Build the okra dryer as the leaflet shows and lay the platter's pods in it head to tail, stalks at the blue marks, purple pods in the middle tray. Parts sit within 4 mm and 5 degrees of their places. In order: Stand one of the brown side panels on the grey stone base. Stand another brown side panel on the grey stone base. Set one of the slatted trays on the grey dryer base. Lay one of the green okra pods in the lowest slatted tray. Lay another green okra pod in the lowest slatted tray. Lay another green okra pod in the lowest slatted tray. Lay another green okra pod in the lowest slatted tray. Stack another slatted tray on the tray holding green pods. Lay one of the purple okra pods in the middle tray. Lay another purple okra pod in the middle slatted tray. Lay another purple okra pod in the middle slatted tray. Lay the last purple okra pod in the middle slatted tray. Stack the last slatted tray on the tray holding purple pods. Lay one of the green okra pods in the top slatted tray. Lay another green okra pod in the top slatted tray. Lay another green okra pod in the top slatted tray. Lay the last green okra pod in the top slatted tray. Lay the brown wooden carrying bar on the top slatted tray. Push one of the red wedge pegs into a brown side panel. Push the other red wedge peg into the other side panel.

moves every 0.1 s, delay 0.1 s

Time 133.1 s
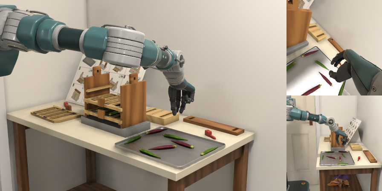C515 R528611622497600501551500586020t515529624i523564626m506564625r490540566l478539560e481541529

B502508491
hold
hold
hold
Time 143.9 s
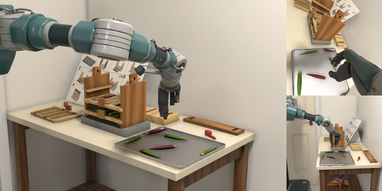C515 R520617611501600498486502599021t515529625i524565625m506565625r490540566l478539559e480537530

R508537488502486501500
R502523495501493500500
R499509498
R498501500
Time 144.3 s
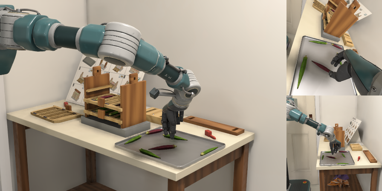C515 R523628608500600500473500596021t515529625i524565625m506565625r490540566l478539559e483540535

hold
hold
R498512501e504502508
R498524501e506506513
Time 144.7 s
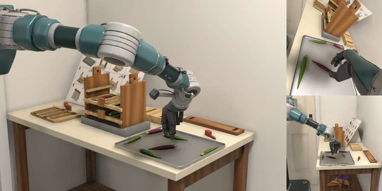C515 R522630608500600500473500596021t515529625i524565625m506565625r490540566l478539559e483540536

R498527501e506509514
R498521501e504509511
R498510501e502507506
R498503500
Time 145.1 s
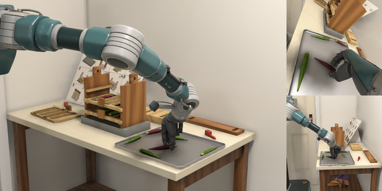C515 R522638608500600500473500596022t515528625i524565625m506565625r490540566l478539559e485543540

Rt499501499
hold
Rt500504500i500498500m500497500
Ri500496500m500495500
Rt500505500i500496500m500495500
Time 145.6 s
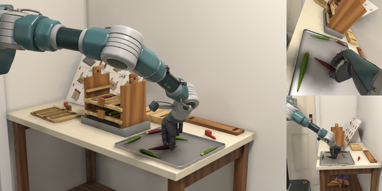C515 R522638608500600500473500596020t515529625i524564625m506563625r490540566l478539559e485543540

Rt500506500i500495500m500495500
Rt500507499i500495500m500495500
R498503500t499507499i500495500m500495500
Rt499504499i500495500m500494500
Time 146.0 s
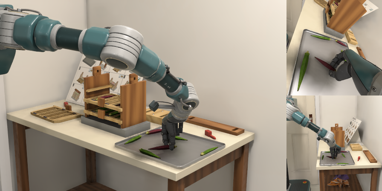C515 R522638608500600499473501596013t516530625i524559625m506557626r490540566l478539559e485543540

Rt500507498i500499499m500499499
Rt500511497i499498499m500498498r500500497l501500498
Rt500512497
Rm500497498r500500497l501500497
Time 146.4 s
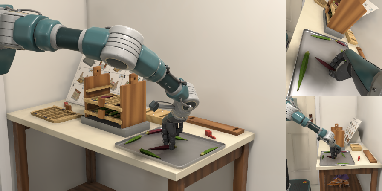C515 R522638608500600500473501596010t516531625i524557626m506556625r490540564l479539558e485543540

Ri500497499r500500497
Rr500500497l500500498
Rr500500497l500500498
hold
